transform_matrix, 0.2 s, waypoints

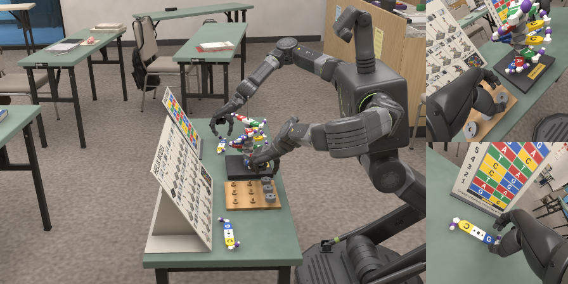R 557 -273 53, 0 0 -100, 98 -18 0, 38, tips 15 20 125, 24 73 125, 7 74 126, -10 41 66, -22 39 59. L 406 113 71, -10 -29 -95, -94 34 0, 44, tips 15 -18 125, 24 -76 125, 6 -77 125, -10 -40 66, -21 -39 59. Base. Camera 553 1537 821, 2 -91 -41, -100 -1 -3
right matrix: 0.177 0.984 0.001 0.557 0.984 -0.177 -0.002 -0.273 -0.002 0.002 -1.000 0.053; gripper: 0.038; thumb: 0.015 0.020 0.125; index: 0.024 0.073 0.125; middle: 0.007 0.074 0.126; ring: -0.010 0.041 0.066; little: -0.022 0.039 0.059
left matrix: -0.325 -0.940 -0.104 0.406 -0.895 0.341 -0.288 0.113 0.306 0.000 -0.952 0.071; gripper: 0.044; thumb: 0.015 -0.018 0.125; index: 0.024 -0.076 0.125; middle: 0.006 -0.077 0.125; ring: -0.010 -0.040 0.066; little: -0.021 -0.039 0.059
base: 0.000 0.000 0.000

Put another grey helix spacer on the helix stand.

right matrix: 0.177 0.984 0.001 0.556 0.984 -0.177 -0.001 -0.273 -0.001 0.001 -1.000 0.054; gripper: 0.039; index: 0.024 0.074 0.125; little: -0.021 0.039 0.059
left matrix: -0.324 -0.940 -0.107 0.406 -0.894 0.341 -0.290 0.113 0.310 0.002 -0.951 0.068; middle: 0.006 -0.076 0.125
